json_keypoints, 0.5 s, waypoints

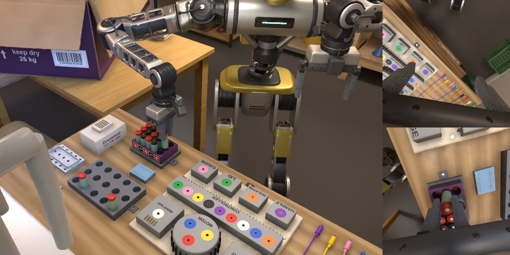R 324 -316 106, 1 0 -100, 82 -57 1, 20. L 392 99 322, 0 0 -100, 0 100 0, 110. Base. Camera 1165 -178 797, -79 -5 -62, -8 100 1
{"right": {"points": [323.2, -315.6, 225.5, 307.9, -304.5, 105.3, 340.7, -327.2, 105.7]}, "left": {"points": [391.5, 99.0, 442.1, 391.4, 164.0, 322.0, 391.7, 34.0, 322.1]}, "base": [0.0, 0.0, 0.000]}

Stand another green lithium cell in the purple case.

{"right": {"points": [322.8, -315.2, 192.9, 301.2, -299.9, 72.7, 346.3, -331.0, 73.2]}}
